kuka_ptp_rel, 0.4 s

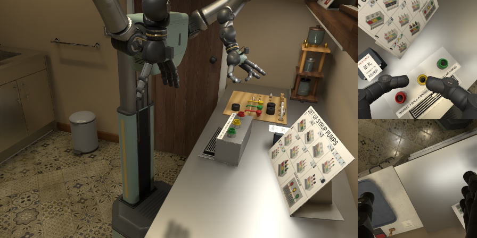R joints -10 140 6 94 -76 48 18, 449 -501 1319, 0 0 -100, 0 100 0, 126, tips 0 -75 145, 23 74 147, 0 74 147, -23 74 147. L joints 130 30 -114 134 -57 -14 -108, 506 50 1208, 56 -23 -80, -48 -87 -9, 21, tips 0 20 129, 23 -102 129, 0 -19 131, -23 -103 129. Torso joints 857. Base. Camera 974 -1141 1626, -51 74 -44, 82 58 3

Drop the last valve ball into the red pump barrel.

R: PTP_REL {A1 -0.01, A2 -0.05, A3 -0.06, A4 -0.04, A5 0.02, A6 -0.02, A7 -0.07}
L: PTP_REL {A1 0.60, A2 5.63, A3 -5.36, A4 4.24, A5 -4.11, A6 -0.32, A7 5.97}
L: GRIP(23.6)
